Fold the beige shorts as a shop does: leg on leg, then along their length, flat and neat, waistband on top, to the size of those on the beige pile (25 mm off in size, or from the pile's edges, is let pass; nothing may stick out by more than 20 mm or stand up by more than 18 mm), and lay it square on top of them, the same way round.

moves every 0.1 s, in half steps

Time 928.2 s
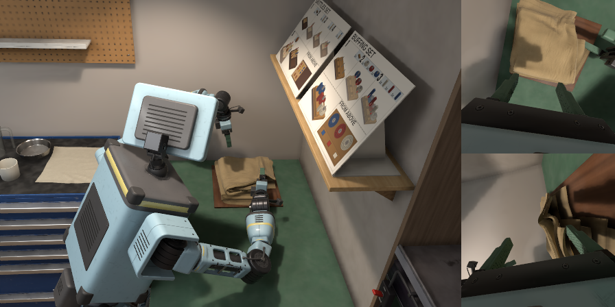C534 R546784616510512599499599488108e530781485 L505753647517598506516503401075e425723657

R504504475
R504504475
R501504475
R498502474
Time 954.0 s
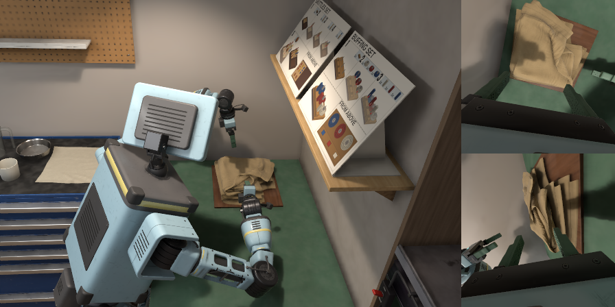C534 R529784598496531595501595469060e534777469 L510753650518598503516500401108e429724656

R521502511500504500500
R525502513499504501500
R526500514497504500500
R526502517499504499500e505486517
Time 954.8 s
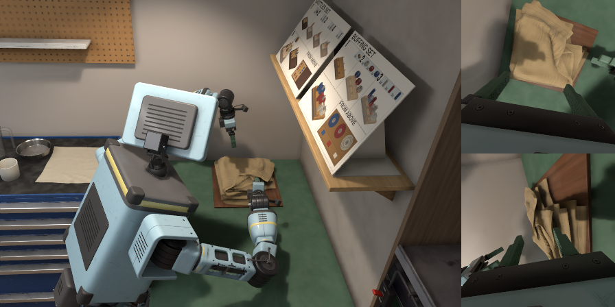C534 R541785606502534594499594466060e536773476 L510753650517598503516500401108e429724656

R526502525497506500500
R524502527
R523504528497504500500
R518504529497504500500e498486531
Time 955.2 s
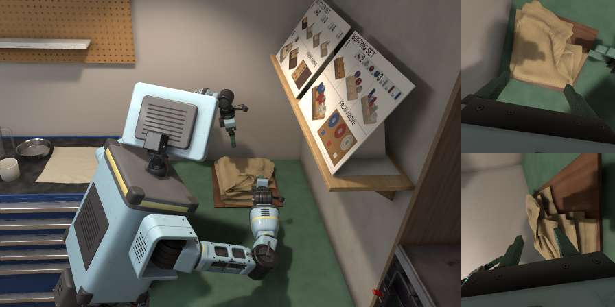C534 R545786612504536593498593464060e535772483 L510753650517598503516500401108e429724656

R518504529497504500500
R517504528497504500500
R513506526497502500500
R512504525497502500500
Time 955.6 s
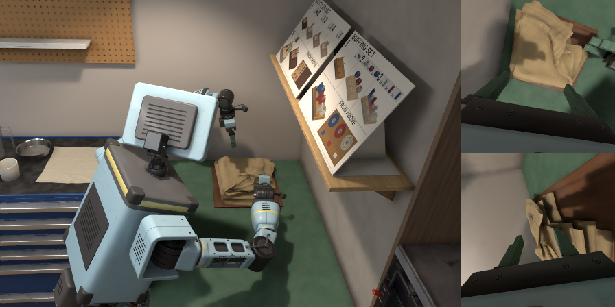C534 R549787618506538592497593462060e534769490 L510753650517598503516500401108e429724656

R509502522497502500500
R508502517497502500500
R507502510
hold
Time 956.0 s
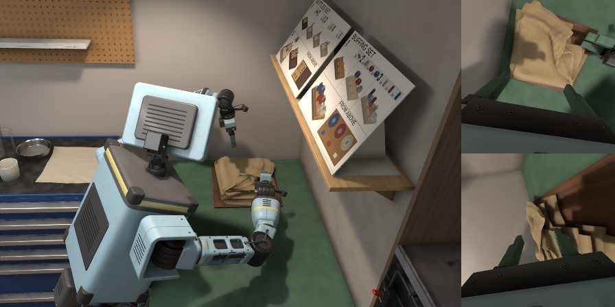C534 R550787621507539592497592461060e533768494 L510753650517598503516500401108e429724656

hold
hold
R500502506499502501500
R501504513497504500500
R502506517494504500500
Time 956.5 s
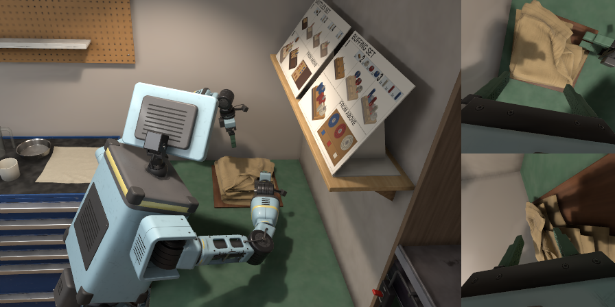C534 R550788623509541591496591459060e532768496 L510753650517598503516500401108e429724656

R503508519494506500500
R500506521494506500500
R500508524493506501500
R504506526493504501500
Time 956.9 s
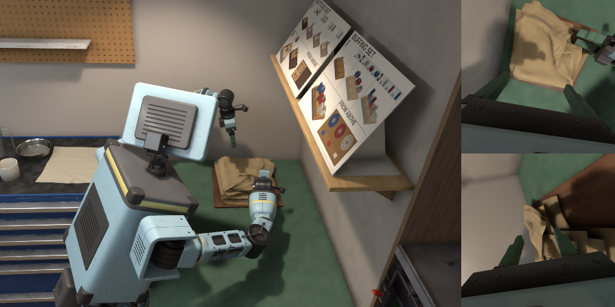C534 R551790628512545588494589455060e530766502 L510753650517598503516500401108e429724656

R503506527494504500500
R503506527494504500500
R503506527496504501500
R504502529496502501500
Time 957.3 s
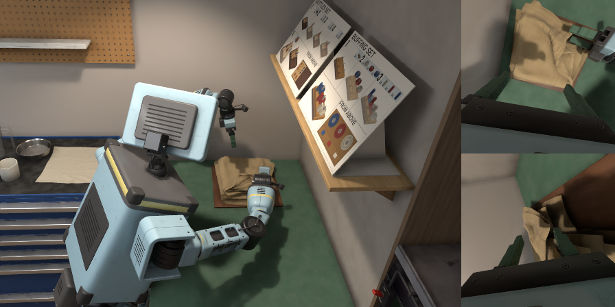C534 R551791634514549586492587452060e526764510 L510753650517598503516500401108e429724656

R504502529496502501500
R503500527497502500500
R502500523
R500500521501502499500
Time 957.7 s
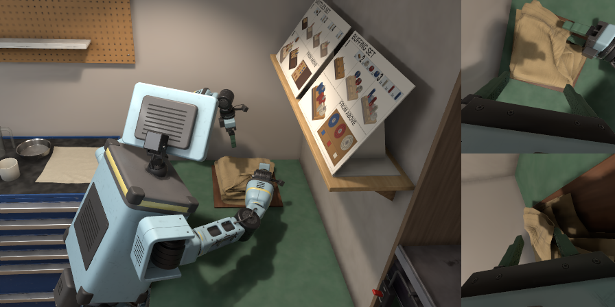C534 R552791639514550585491587451060e522762518 L510753650517598503516500401108e429724656

R502500520
R501500518500502500500
R499500514
R498500507500502500500
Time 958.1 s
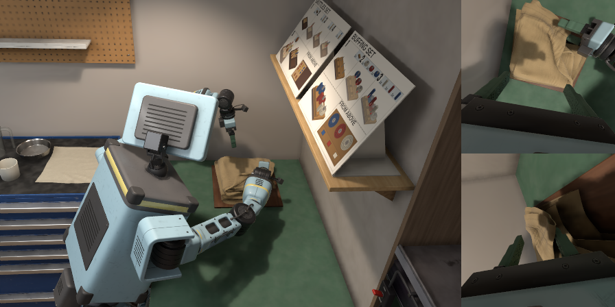C534 R552791643515550585491587451060e517760523 L510753650517598503516500401108e429724656

R501500501
hold
hold
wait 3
R500500500500500500460
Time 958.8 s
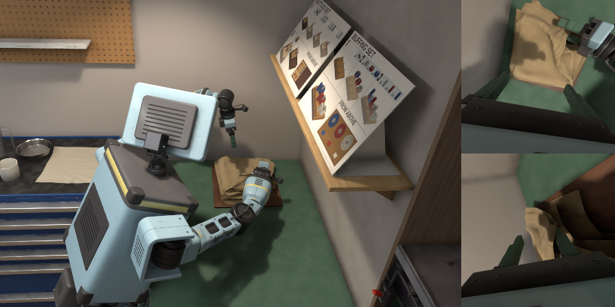C534 R552791643516550585491587451060e517760523 L510753650517598503516500401108e429724656

R500500500500500500460
R500500500500500500460
R500500500500500500460
R500500500500500500469
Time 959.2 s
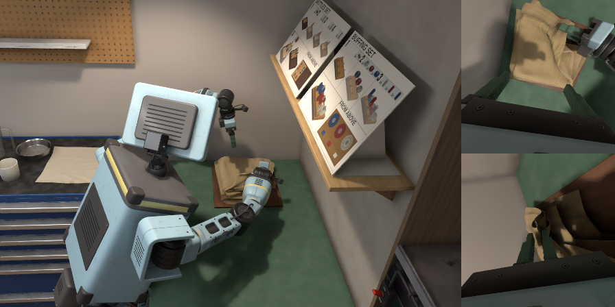C534 R552791643516550585491587451009e517760523 L510753650517598503516500401108e429724656

hold
hold
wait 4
R500496500501500499500
R503490500
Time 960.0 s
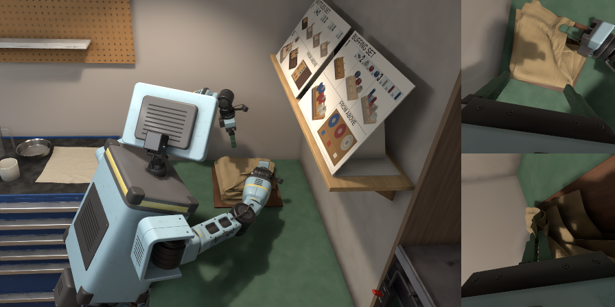C534 R552791643516549585491587451004e517760523 L510753650517598503516500401108e429724656

R503486500503500497500
R503484500504500496500
R503482500504500496500
R504480499504498496500
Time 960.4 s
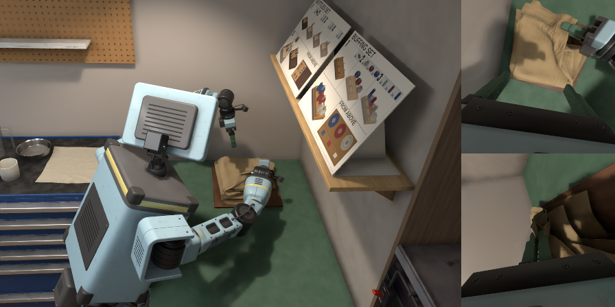C534 R552787643517547587494588454004e519759522 L510753650517598503516500401108e429724656

R504480499505498493500
R503478500506500492500
R501476501507500493500
R503476500507500493500
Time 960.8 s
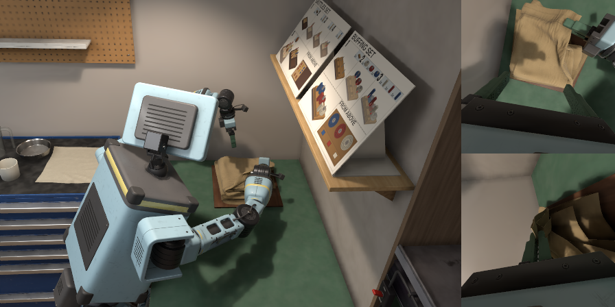C534 R553782643519542589499591458004e521759520 L510753650518598503516500401108e429724656

R504478502506500492500
R503478503506500492500
R501476504507500493500
R503478506509500492500e504490499
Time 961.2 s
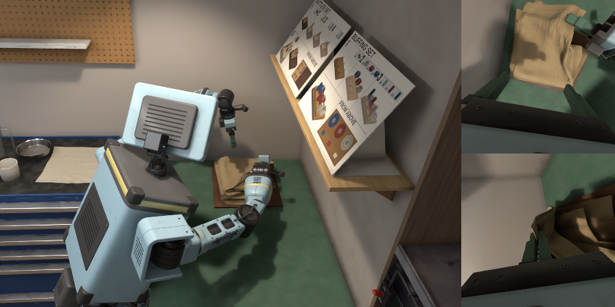C534 R554777643522536591504593462004e522758519 L510753650517598503516500401108e429724656

R501480507508500490500e503490500
R501480507506500492500e498496504
R501482507506502492500
R501484507506502492500
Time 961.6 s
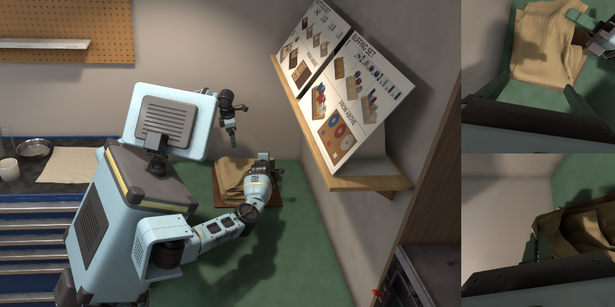C534 R554773645525530592510594466004e522757519 L510753650518598503516500401108e429724656

R500488508505500493500
R501488507503500494500
R501492504
hold
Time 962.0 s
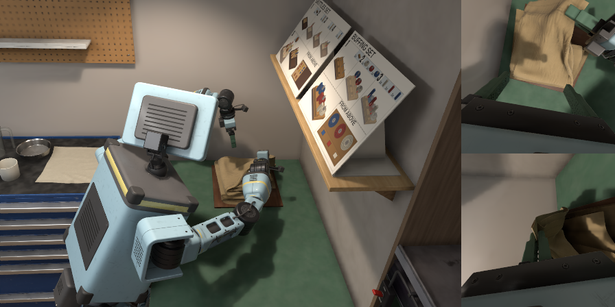C534 R554771646526528593512594468004e521757520 L510753650517598503516500401108e429724656

R500498500501500499500
hold
R501500499
hold
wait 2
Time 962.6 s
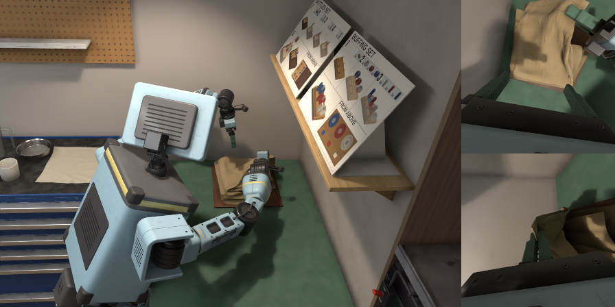C534 R554771646526527593513594469004e521757520 L510753650517598503516500401108e429724656

R500502500 L508504506501500499460
R500502500499502501500 L516508512503500497460
R500504500500502503500 L522512515503500497460
R500502500500500503500 L523512517502500496460e510498496
